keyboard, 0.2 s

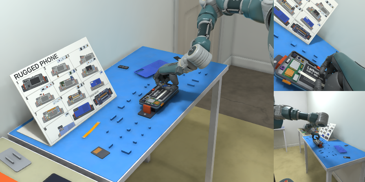R 85 733 1274, -16 98 11, -79 -19 58, 5, tips 18 32 107, 18 61 107, 6 44 74, -10 41 66, -21 39 59. Base. Camera 799, -2 50 86, 100 3 0

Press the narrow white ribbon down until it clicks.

> d2 r1 w2 i1 j1
